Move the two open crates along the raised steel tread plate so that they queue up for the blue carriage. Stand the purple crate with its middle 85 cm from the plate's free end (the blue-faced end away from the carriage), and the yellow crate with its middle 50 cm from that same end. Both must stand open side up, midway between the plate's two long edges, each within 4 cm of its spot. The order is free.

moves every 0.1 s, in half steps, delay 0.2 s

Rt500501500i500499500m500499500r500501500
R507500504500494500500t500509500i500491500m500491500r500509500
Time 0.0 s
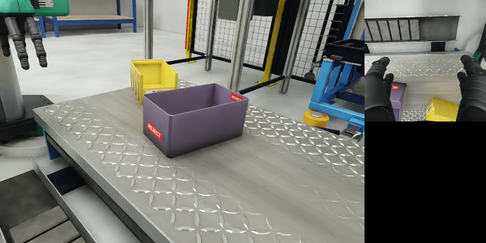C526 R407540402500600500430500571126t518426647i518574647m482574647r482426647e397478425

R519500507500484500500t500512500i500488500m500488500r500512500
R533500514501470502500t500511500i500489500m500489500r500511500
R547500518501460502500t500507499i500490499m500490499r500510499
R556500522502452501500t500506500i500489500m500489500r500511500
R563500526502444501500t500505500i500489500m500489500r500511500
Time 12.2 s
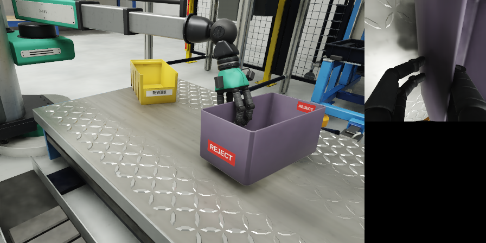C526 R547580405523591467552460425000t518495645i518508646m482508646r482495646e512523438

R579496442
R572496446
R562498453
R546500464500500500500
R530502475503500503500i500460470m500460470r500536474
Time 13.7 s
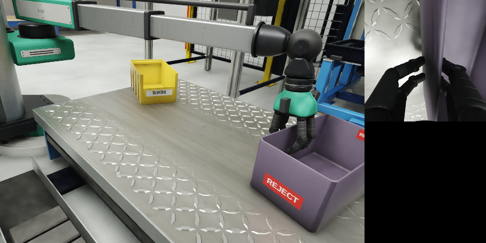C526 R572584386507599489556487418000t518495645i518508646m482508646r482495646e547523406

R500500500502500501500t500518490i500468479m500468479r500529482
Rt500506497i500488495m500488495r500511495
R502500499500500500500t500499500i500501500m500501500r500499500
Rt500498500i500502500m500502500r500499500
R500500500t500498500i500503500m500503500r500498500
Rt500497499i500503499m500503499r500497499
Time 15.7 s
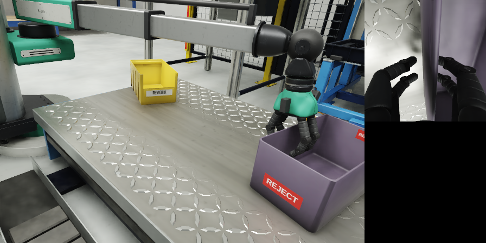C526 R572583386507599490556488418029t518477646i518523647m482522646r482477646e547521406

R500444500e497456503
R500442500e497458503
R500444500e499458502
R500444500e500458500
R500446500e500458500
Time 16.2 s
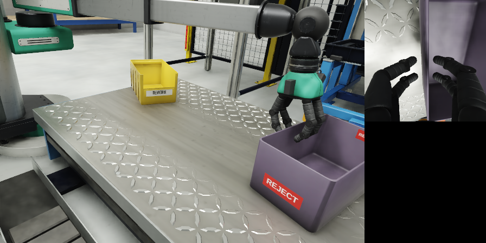C526 R572571386507599489556487418029t518477646i518523647m482522646r482477646e547509406

R500450500e500458500
R500460500e501460498
R500478500
hold
hold
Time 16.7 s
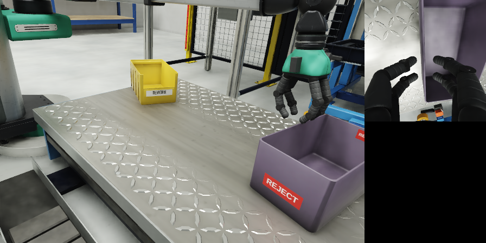C526 R572559386507599490556488418029t518477646i518523647m482522646r482477646e547498406

R490502515500496500500t500495500i500505500m500505500r500495500
R480502531501490502500
R467500547502486501500
R461500559502482501500m500502500
R452500574503478503500
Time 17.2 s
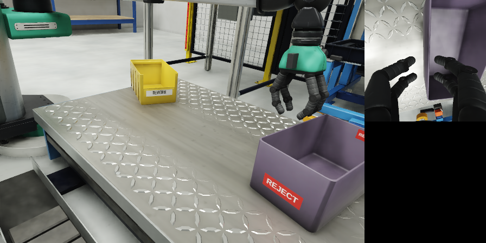C526 R569560390507599491560488421038t518473646i518526647m482526647r482473646e543498411

R446500582503476503500
R442500583503476503500
R442500583505476505500
R445500584505474505500
R445500584503474503500
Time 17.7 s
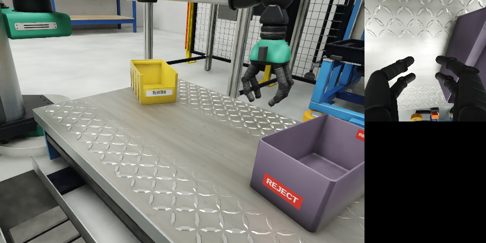C526 R555560412506600495576492436039t518473646i518527647m482528647r482472646e529498430

R443502585503476503500
R443502585504476505500
R445500584502476506500
R444500582502476506500
R445500584504474505500
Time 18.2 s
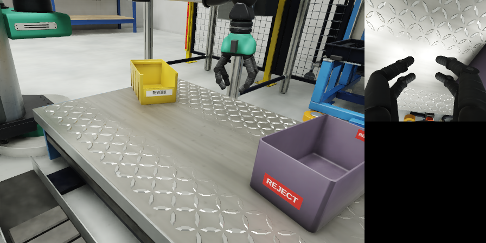C526 R539560436503600499590497456039t518473646i518527647m482528647r482472646e514498451

R445500584504474505500
R443500585501476504500
R443500585501476504500
R444500582502476506500
R445500584502476506500
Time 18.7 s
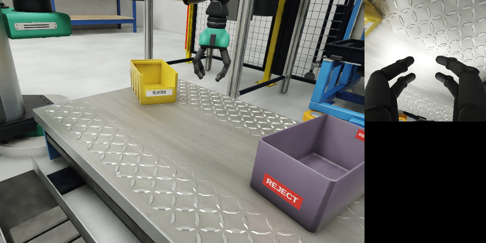C526 R523560460499600500598501479039t518473646i518527647m482528647r482472646e500498472

R445500584502474506500
R443500585502474506500
R445500584499476504500
R445500584499476504500
R443500585502476506500
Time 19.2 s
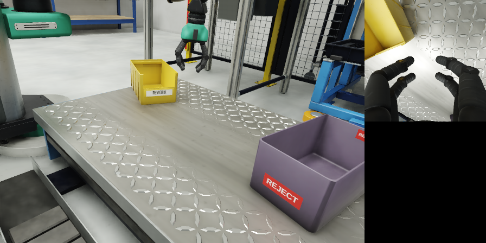C526 R508560484494600500600506503039t518473646i518527647m482528647r482472646e486498494

R444500582502476506500
R451500576499478504500
R456500566499480504500
R466500549501484504500
R477500536501490502500
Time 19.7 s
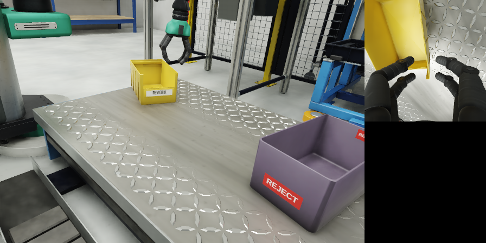C526 R493559506490599497596511525039t518473646i518527647m482528647r482472646e474498515

R489500520
R497500505500498500500
R500500500
hold
hold
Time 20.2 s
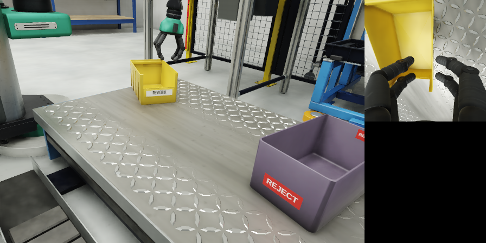C526 R488559513489599496594512532039t518473646i518527647m482528647r482472646e471498519

R504500507
R507500517
R507500519501500502500
R509500516
R505500511
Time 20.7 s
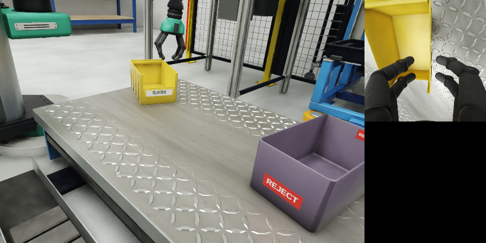C526 R490559516488599496594512532039t518473646i518527647m482528647r482472646e472498521

hold
hold
hold
R500504500
R500516500e500516500
R500530500e500530500
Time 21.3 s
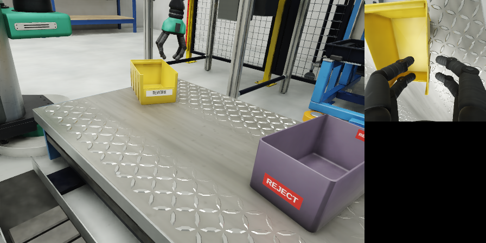C526 R490560517488599496594512532039t518473646i518527647m482528647r482472646e473499523

R500544500e499538498
R500554500e498542499
R500556500e498544499
R500554500e500542500
R500556500e500542500
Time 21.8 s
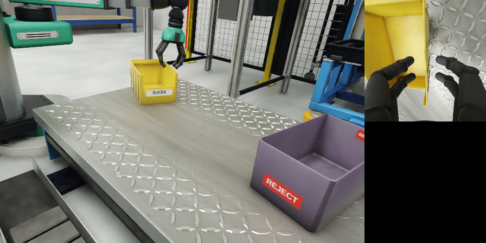C526 R490570517489599496594512532039t518473646i518527647m482528647r482472646e472509522

R500556500e500542500
R500554500e500542500
R502548499e502542499
R500536500e504536501
R500516500
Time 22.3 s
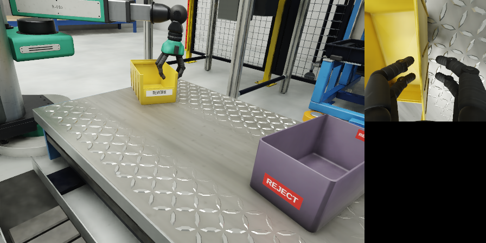C526 R490583517488599496594512532039t518473646i518527647m482528647r482472646e473522522

hold
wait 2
Ri500499500m500499500
Rt500504500i500495500m500495500r500504500
hold
Rt500504500i500495500m500495500r500504500
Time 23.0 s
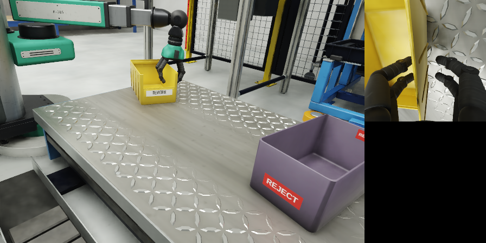C526 R490585517488599496594513532039t518473646i518527647m482527647r482472646e473524522

Rt500504500i500495500m500495500r500504500
Rt500504500i500495500m500495500r500504500
Rt500504500i500495500m500495500r500504500
Rt500504500i500495500m500495500r500504500
Rt500504500i500495500m500495500r500504500
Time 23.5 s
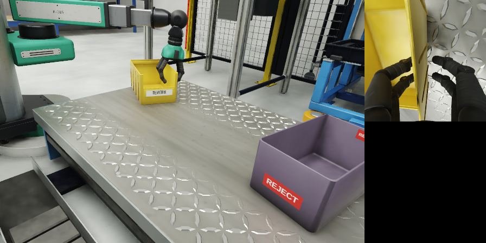C526 R490585517488599496594513532024t518480646i518519647m482519647r482479646e473524522

Rt500504500i500495500m500495500r500504500
Rt500504500i500495500m500495500r500504500
Rt500504500i500495500m500495500r500504500
Rt500504500i500495500m500495500r500504500
Rt500504500i500495500m500495500r500504500
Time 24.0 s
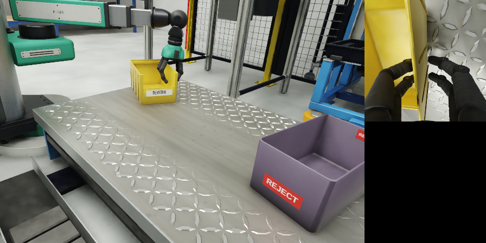C526 R490585517488599496594513532010t518486646i518512647m482512647r482484646e473524522

Rt500504500i500495500m500495500r500504500
Rt500504500i500496500m500496500r500504500
Rt500499500i500499499m500499499r500504500
Ri500500499m500500499r500505500
Rt500507497i500490495m500490495r500508496
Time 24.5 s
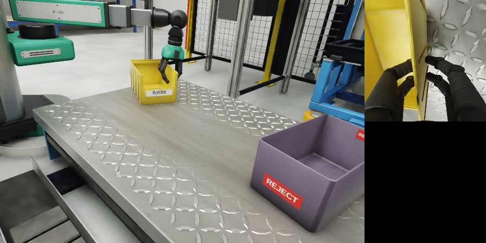C526 R490585517488599496594512532001t518490647i518507647m482507647r482490647e473524522

Rt500518491i500474486m500474486r500523487
Rt500527485i500462474m500462474r500535475
Rt500528482i500460470m500460470r500538472
Ri500462471m500462471
R500498500498500507500i500462472m500462472
R502494501494500516500
R504490501492500523500
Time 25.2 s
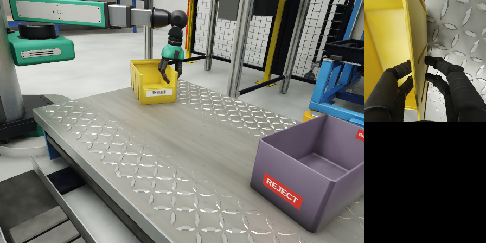C526 R490585517487599496594513532000t518492646i518504646m482504646r482492646e474524523

R502486501489500528500
R502482501489500528500
R502482501492500523500
R502486499496500516500
R500490500498500507500
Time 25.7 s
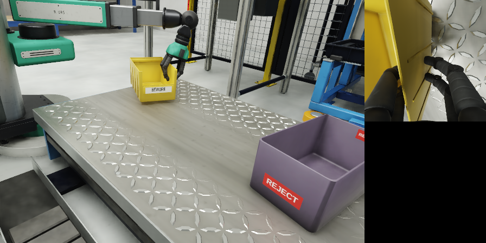C526 R490581517466593488588536531000t518492646i518504646m482504645r482492646e487524527

hold
hold
R504500499499500502500
R511498487
R520496469499500504500
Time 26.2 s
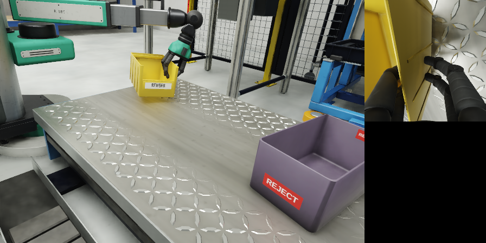C526 R490580517462592487587540530000t518492646i518504646m482504645r482492646e489524527

R530496452
R539498439
R546500427
R554500418
R555498414
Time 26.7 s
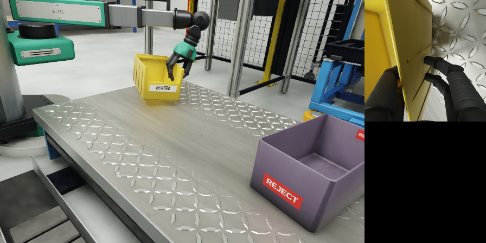C526 R498580505461591487586541530000t518492646i518504646m482504645r482492646e499524514

R555498414t500529482m500463473
R555498414
R555498414
R553498414
R553498414
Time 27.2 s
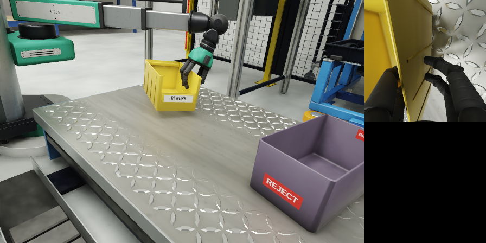C526 R513580481461591487586541530000t518492646i518504646m482504645r482492646e515524493

R555498414
R555498416
R555498414
R553498416
R547498424
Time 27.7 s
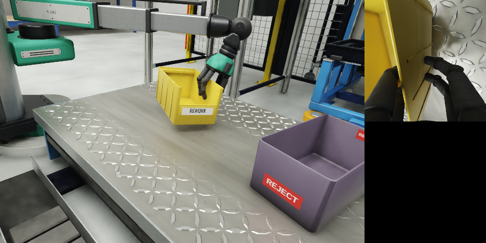C526 R528580456461591487586541530000t518492646i518504646m482504645r482492646e530524470

R540498435
R531500450499500498500
R522504467502500493500
R508508483503500489500
R501510496504500486500
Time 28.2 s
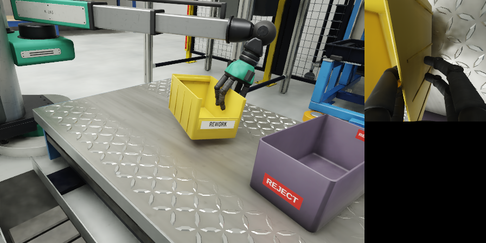C526 R539580438462592488587540530000t518492646i518504646m482504645r482492646e539524455

R498510501506500484500
R498510501507500481500
R498510501508500477500
R498508499508500477500
R498504499504500486500
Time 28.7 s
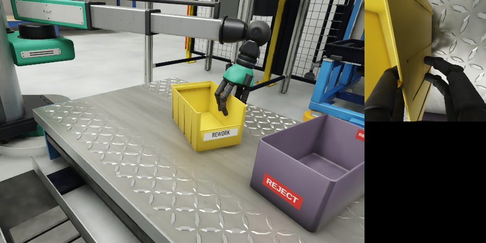C526 R540584437478597493592523532000t518492646i518504645m482504645r482492646e529524452

hold
hold
R500502500499500498500t500523487i500470481m500471482r500531481
Rt500508496i500489495m500489495r500511495
Rt500499500i500501500m500501500r500499500
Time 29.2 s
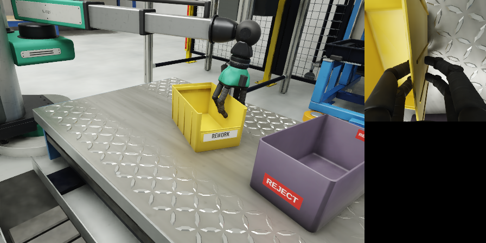C526 R540585437487599496594514532000t518492646i518504646m482504646r482492646e525524451

Rt500498500i500502500m500502500r500498500
Rt500497500i500502500m500502500r500497500
Rt500496499i500503499m500503499r500497499
Rt500488500i500515500m500515500r500489500
Ri500515500m500515500r500489500
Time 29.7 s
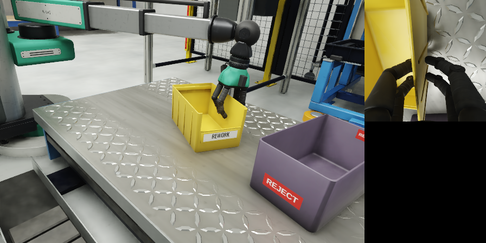C526 R540585437488599496594513532003t518489646i518508646m482507646r482489646e525524451

hold
hold
hold
hold
hold
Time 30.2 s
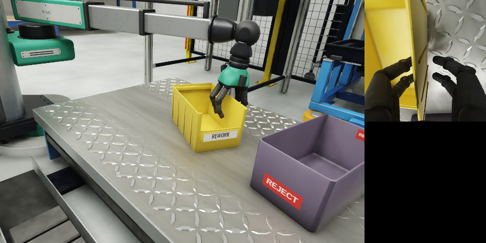C526 R540585437488599496594513532030t518477646i518523646m482523646r482477646e525524451

R500494500e501494498
R500482500e501482498
R500470500e501470498
R500460500e502462499
R500450500e504458499
R500444500e504456499
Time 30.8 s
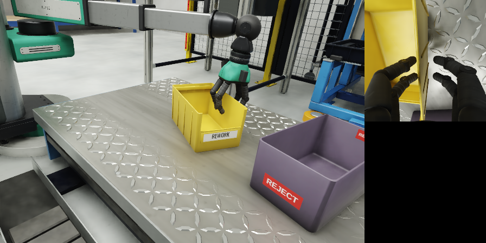C526 R540579437488599496594513532030t518477646i518523646m482523646r482477646e525518451

R500444500e504458499
R500444500e502458499
R500446500e502458499
R500444500e502458499
R500444500e502458499
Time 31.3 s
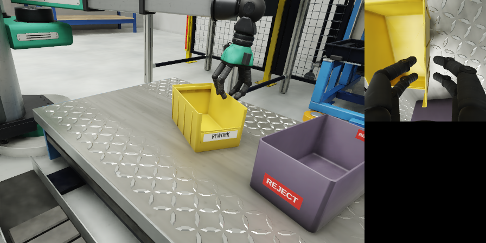C526 R540566437487599496594514532030t518477646i518523646m482523646r482477646e525505451

R500444500e502458499
R500444500e502458499
R500444500e502458499
R500444500e502458499
R500446500e502458499
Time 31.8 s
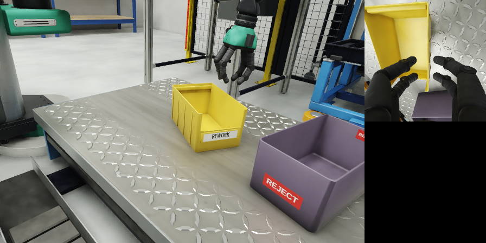C526 R540554437487599496594514532030t518477646i518523646m482523646r482477646e525493451

R500448500e501458498
R500454500e499458498
R500468500e499466498
R500486500e499484498
hold
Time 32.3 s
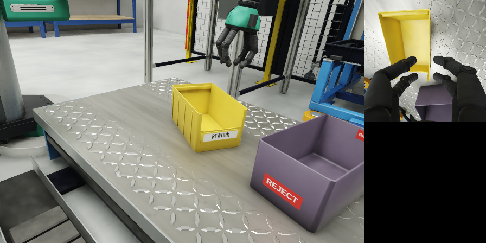C526 R540542437488599496594513532030t518477646i518523646m482523646r482477646e525481451

hold
hold
hold
hold
hold
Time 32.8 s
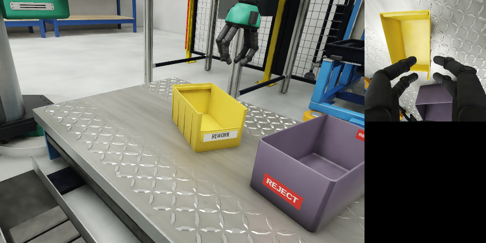C526 R540542437488599496594513532030t518477646i518523646m482523646r482477646e525481451

hold
hold
hold
hold
hold
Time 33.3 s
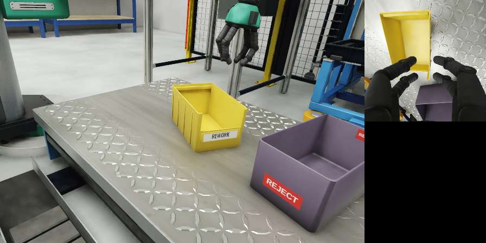C526 R540542437488599496594513532030t518477646i518523646m482523646r482477646e525481451

done
